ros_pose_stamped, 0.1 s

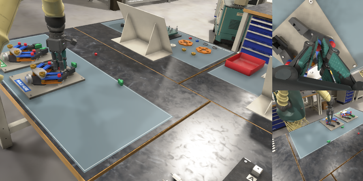R 717 -76 91, 0 0 -100, -99 -11 0, 11. Base. Camera -188 -677 648, 82 19 -54, 28 -95 9
pose: {position: {x: 0.7175, y: -0.0756, z: 0.0907}, orientation: {x: 0.745, y: -0.667, z: 0.001, w: 0.001}}
gripper: {position: 0.0110}
base: {forward: 0.0000, left: 0.0000, turn_left: 0.000}

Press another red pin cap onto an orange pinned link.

pose: {position: {x: 0.7175, y: -0.0757, z: 0.0897}, orientation: {x: 0.745, y: -0.667, z: 0.001, w: 0.001}}
gripper: {position: 0.0001}
